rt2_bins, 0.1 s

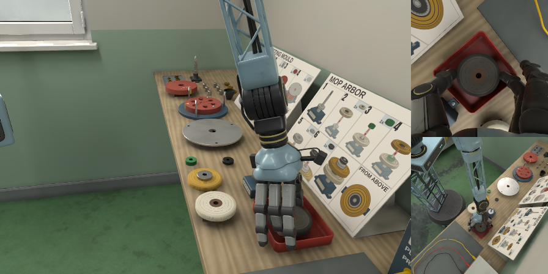R 646 -323 892, 10 -32 -94, -93 -36 2, 93, tips 0 -61 176, 30 95 176, 0 55 178, -30 95 176. Base. Camera 137 -635 1372, 56 69 -45, 78 -62 2

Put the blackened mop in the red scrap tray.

0 128 128 125 128 128 128 124 128 128 128 128 128 128 128 128 128 128 128 128 128 128 128
